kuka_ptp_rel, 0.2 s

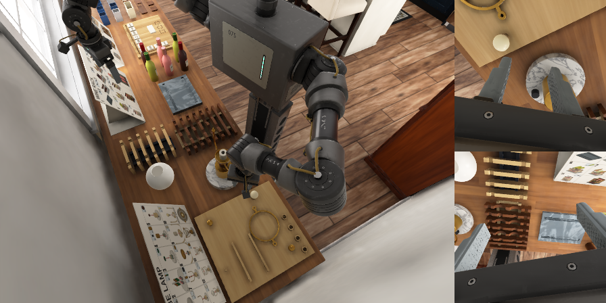R joints 139 40 -129 108 -75 33 149, 483 -344 465, 0 0 -100, 0 -100 0, 110. L joints 97 34 -119 130 -67 -11 34, 387 238 199, 0 0 -100, 53 -85 0, 47. Torso joints 868. Base. Camera 678 430 1079, -36 -33 -87, -69 72 0

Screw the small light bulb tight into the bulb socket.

R: PTP_REL {A1 0.14, A2 -0.07, A3 0.04, A4 -0.06, A5 -0.10, A6 0.16, A7 -0.04}
L: PTP_REL {A1 -3.06, A2 1.73, A3 -1.85, A4 1.17, A5 1.04, A6 -4.76, A7 6.59}
SET_torso({t1 -1.2})
